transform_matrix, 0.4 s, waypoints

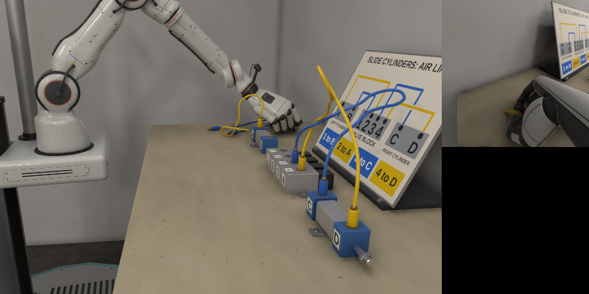R 814 37 -2, 46 28 -84, 53 -85 0, 0, tips 25 51 154, 26 81 156, 9 62 92, -14 58 82, -30 58 75. Base. Camera 244 -1207 332, 24 93 -28, 97 -25 0
matrix: 0.713 0.526 0.464 0.814 0.442 -0.851 0.284 0.037 0.544 0.002 -0.839 -0.002; gripper: 0.000; thumb: 0.025 0.051 0.154; index: 0.026 0.081 0.156; middle: 0.009 0.062 0.092; ring: -0.014 0.058 0.082; little: -0.030 0.058 0.075
base: 0.000 0.000 0.000

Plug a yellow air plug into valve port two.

matrix: 0.711 0.530 0.463 0.813 0.445 -0.848 0.287 0.040 0.544 0.002 -0.839 0.000; thumb: 0.026 0.064 0.148; index: 0.028 0.067 0.150; middle: 0.009 0.064 0.088; ring: -0.015 0.060 0.079; little: -0.030 0.059 0.072
